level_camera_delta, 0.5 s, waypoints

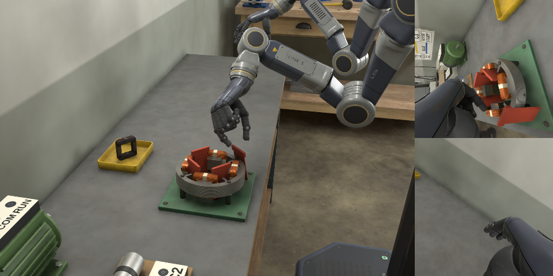R 164 392 1494, -17 97 -15, -98 -16 9, 96, tips 15 -12 123, 21 106 124, 4 106 125, -13 107 122, -28 104 102. L 73 466 907, 32 80 -50, 91 -12 39, 18, tips 15 -24 124, 15 -70 126, 7 -43 74, -10 -40 66, -21 -39 59. Base. Camera 1394, 0 46 89, 100 -1 0

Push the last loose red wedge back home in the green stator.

R500500500 L503501507498482498500t500500500i501501499m500500500r500500500l500500500 B500500500
